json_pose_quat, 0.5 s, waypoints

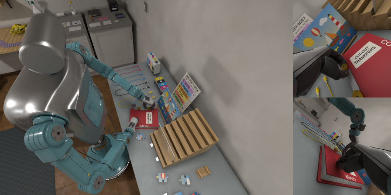R 335 36 38, 25 45 -86, 42 75 51, 0, tips 16 47 122, 25 50 126, 6 49 125. L 440 149 44, 0 0 -100, -100 8 0, 20, tips 15 -30 124, 24 -66 126, 6 -65 126. Base. Camera 362 -462 1020, 6 59 -80, 100 -8 1
{"right": {"position": [0.335, 0.036, 0.038], "rotation": [0.065, 0.241, 0.933, 0.259], "gripper": 0.000, "thumb": [0.016, 0.047, 0.122], "index": [0.025, 0.050, 0.126], "middle": [0.006, 0.049, 0.125]}, "left": {"position": [0.440, 0.149, 0.044], "rotation": [0.001, 0.677, -0.736, -0.001], "gripper": 0.020, "thumb": [0.015, -0.030, 0.124], "index": [0.024, -0.066, 0.126], "middle": [0.006, -0.065, 0.126]}, "base": [0.000, 0.000, 0.000]}

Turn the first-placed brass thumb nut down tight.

{"right": {"position": [0.335, 0.036, 0.036], "rotation": [0.065, 0.242, 0.933, 0.257], "thumb": [0.016, 0.048, 0.122], "index": [0.023, 0.045, 0.124], "middle": [0.006, 0.045, 0.123]}, "left": {"position": [0.438, 0.149, 0.043], "rotation": [0.001, 0.667, -0.745, -0.001], "gripper": 0.002, "thumb": [0.018, -0.057, 0.113], "index": [0.021, -0.050, 0.120], "middle": [0.005, -0.051, 0.118]}}
